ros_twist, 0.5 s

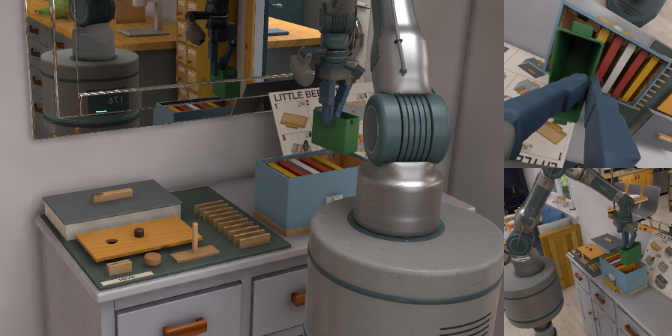R 544 -216 246, 0 1 -100, -14 99 1, 2. Base. Camera -911 869 748, 81 -48 -33, -50 -86 3

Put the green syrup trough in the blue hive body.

twist: {linear: {x: -0.028, y: -0.044, z: -0.152}, angular: {x: -0.01, y: 0.01, z: -0.23}}
gripper: {position: 0.000}
cmd_vel: {linear: {x: 0.000, y: 0.000}, angular: {z: 0.000}}
